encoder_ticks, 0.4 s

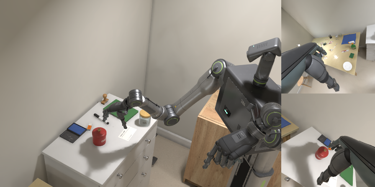R joints 32 11 107 -14 -110 38, 675 -323 223, 0 1 -100, 76 -65 -1, 114, tips 18 -13 147, 25 124 148, 5 125 149, -15 125 145, -33 119 124. L joints 23 135 124 119 -55 37, 442 407 654, 0 0 -100, -100 0 0, 83, tips 18 13 147, 18 -124 147, 7 -52 88, -12 -47 79, -25 -47 71. Torso joints 899. Camera 980 1056 1521, -25 -76 -60, -96 26 7
2409,2175,3262,1885,794,2482,114,18,-13,147,25,124,148,5,125,149,-15,125,145,-33,119,124,2310,3588,3458,3400,1424,2473,83,18,13,147,18,-124,147,7,-52,88,-12,-47,79,-25,-47,71,899

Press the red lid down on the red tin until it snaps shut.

done
